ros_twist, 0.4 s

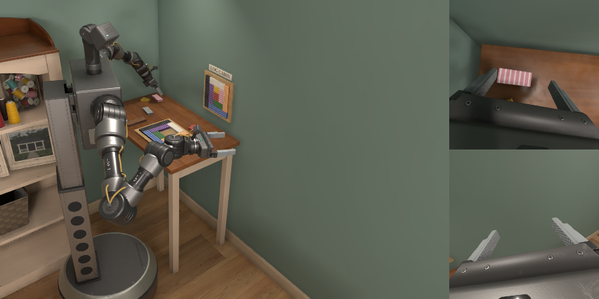R 469 -484 423, 100 -5 -7, -5 -100 -3, 110. L 498 777 75, 51 9 -86, 19 -98 2, 107. Base. Camera -68 -1647 1224, 35 76 -54, 93 -37 7

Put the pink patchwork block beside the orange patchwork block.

right_twist: {linear: {x: 0.000, y: 0.000, z: 0.000}, angular: {x: 0.00, y: 0.00, z: 0.00}}
right_gripper: {position: 0.110}
left_twist: {linear: {x: 0.006, y: 0.030, z: -0.065}, angular: {x: 0.00, y: -0.02, z: 0.07}}
left_gripper: {position: 0.107}
cmd_vel: {linear: {x: 0.000, y: 0.000}, angular: {z: 0.000}}
